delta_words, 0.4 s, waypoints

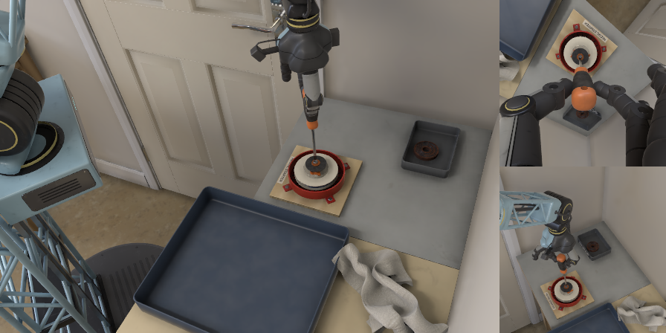R 27 679 781, 0 100 -1, -13 1 99, 25, tips 0 -25 175, 30 95 176, 0 24 177, -30 95 176. Base. Camera 936, -11 74 66, 99 14 0

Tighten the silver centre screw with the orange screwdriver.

R left 4 near 5 ccw 40 close 15t500524491i500500500m500463482r500500500 B500500500
